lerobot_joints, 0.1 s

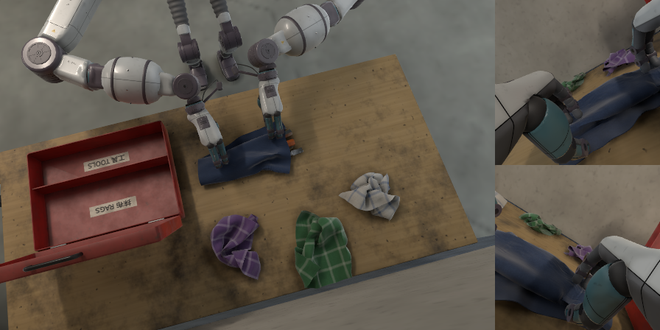R joints 117 47 -92 114 -162 65 -94, 848 -111 836, 43 6 -90, 90 1 44, 39, tips 21 29 153, 30 88 155, 6 88 154. L joints 100 44 -73 119 14 -73 76, 813 81 837, 44 -7 -89, -90 1 -44, 39, tips 21 -28 154, 30 -88 154, 6 -88 155. Torso joints 281. Base. Camera 1272 -104 2020, -29 6 -96, 30 95 -4
{"right_j1.pos": 116.9, "right_j2.pos": 47.0, "right_j3.pos": -91.9, "right_j4.pos": 113.7, "right_j5.pos": -161.7, "right_j6.pos": 64.6, "right_j7.pos": -94.3, "right_grip.pos": 33, "right_thumb_x.pos": 21.5, "right_thumb_y.pos": 28.5, "right_thumb_z.pos": 152.9, "right_index_x.pos": 29.9, "right_index_y.pos": 87.7, "right_index_z.pos": 154.6, "right_middle_x.pos": 5.8, "right_middle_y.pos": 87.7, "right_middle_z.pos": 154.3, "left_j1.pos": 100.2, "left_j2.pos": 44.4, "left_j3.pos": -73.0, "left_j4.pos": 118.6, "left_j5.pos": 14.0, "left_j6.pos": -72.5, "left_j7.pos": 76.3, "left_grip.pos": 33, "left_thumb_x.pos": 21.5, "left_thumb_y.pos": -28.2, "left_thumb_z.pos": 153.6, "left_index_x.pos": 29.9, "left_index_y.pos": -88.0, "left_index_z.pos": 154.2, "left_middle_x.pos": 5.9, "left_middle_y.pos": -87.8, "left_middle_z.pos": 154.5, "t1.pos": 281.4, "forward.pos": 0.0, "left.pos": 0.0, "turn_left.pos": 0.0}

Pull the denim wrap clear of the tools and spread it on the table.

{"right_j1.pos": 116.9, "right_j2.pos": 46.9, "right_j3.pos": -91.9, "right_j4.pos": 113.6, "right_j5.pos": -161.7, "right_j6.pos": 64.5, "right_j7.pos": -94.2, "right_grip.pos": 33, "right_thumb_x.pos": 21.6, "right_thumb_y.pos": 28.3, "right_thumb_z.pos": 153.0, "right_index_x.pos": 29.8, "right_index_y.pos": 87.9, "right_index_z.pos": 154.6, "right_middle_x.pos": 5.8, "right_middle_y.pos": 87.4, "right_middle_z.pos": 154.4, "left_j1.pos": 100.1, "left_j2.pos": 44.4, "left_j3.pos": -73.0, "left_j4.pos": 118.5, "left_j5.pos": 13.8, "left_j6.pos": -72.3, "left_j7.pos": 76.3, "left_grip.pos": 33, "left_thumb_x.pos": 21.6, "left_thumb_y.pos": -28.2, "left_thumb_z.pos": 153.6, "left_index_x.pos": 29.9, "left_index_y.pos": -88.5, "left_index_z.pos": 154.3, "left_middle_x.pos": 6.0, "left_middle_y.pos": -87.7, "left_middle_z.pos": 154.7, "t1.pos": 281.4, "forward.pos": -0.1, "left.pos": 0.0, "turn_left.pos": 0.0}
